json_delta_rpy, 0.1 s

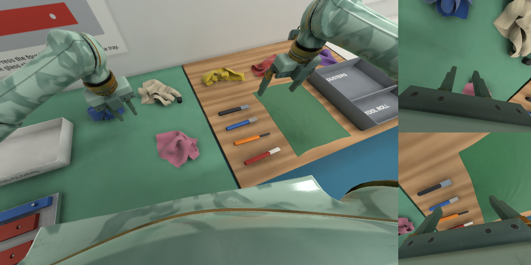R 457 -340 942, 0 0 -100, 0 -100 0, 110. L 468 187 907, -1 0 -100, 38 -93 -1, 38. Base. Head -10 62. Camera 159 -11 1282, 46 -8 -88, -17 -99 0

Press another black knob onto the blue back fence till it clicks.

{"left": {"position": {"x": 9.1, "y": -15.7, "z": -0.3}, "rotation": {"roll": -0.4, "pitch": -0.2, "yaw": 0.4}}}
